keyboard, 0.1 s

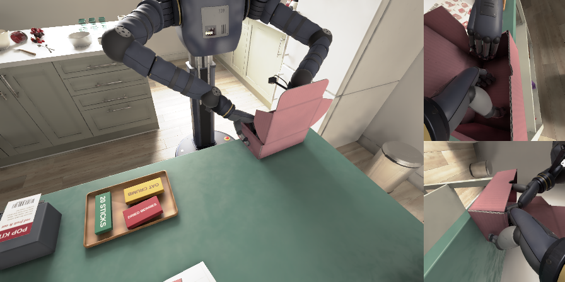R 142 523 532, 28 74 -61, 90 1 43, 4, tips 16 40 123, 21 58 124, 4 58 125, -12 59 121, -28 59 109. L 252 542 605, 1 100 -1, 62 1 79, 72, tips 15 -3 124, 21 -90 125, 4 -90 125, -13 -92 121, -28 -91 109. Base. Camera 1419, 0 70 72, 100 0 0

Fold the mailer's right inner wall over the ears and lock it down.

R> d1 f4 x3 L> x2
